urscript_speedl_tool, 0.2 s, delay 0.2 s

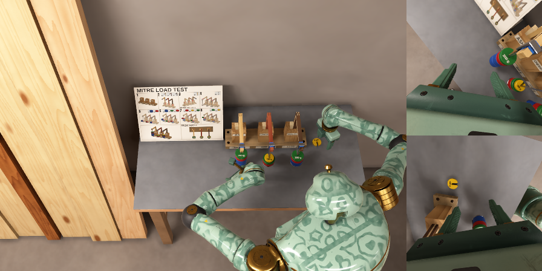R 469 1779 946, 2 100 -4, 40 -4 -91, 66. L 61 1747 776, -32 85 41, 77 -2 64, 78. Base. Camera 1961, -4 87 49, 100 5 0

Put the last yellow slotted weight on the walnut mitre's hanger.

speedl(in_tool([0.024, -0.143, 0.181, 0.04, 0.00, 1.39]), a=5) # right
rq_move(102) # right
speedl(in_tool([-0.033, -0.255, -0.126, 0.12, -0.61, -0.23]), a=5) # left
rq_move(74) # left
set_base([0.000, 0.000, 0.00])
